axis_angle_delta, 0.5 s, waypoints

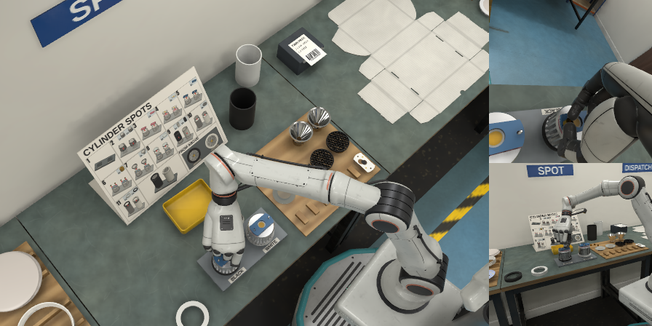R 503 303 88, 0 1 -100, -70 72 0, 0, tips 24 52 154, 26 80 156, 9 62 93, -14 58 83, -30 58 75. Base. Camera 214 678 1566, 26 -36 -89, -76 -65 4

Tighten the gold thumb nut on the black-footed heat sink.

position: 0.0 -0.3 -0.1; rotation: -0.01 0.00 -1.00 37.3; thumb: 0.1 0.8 -0.3; index: 0.1 -0.8 -0.4; middle: 0.0 0.2 -0.5; ring: -0.1 0.3 -0.4; little: 0.0 0.1 -0.3
base: 0.0 -0.1 0.0
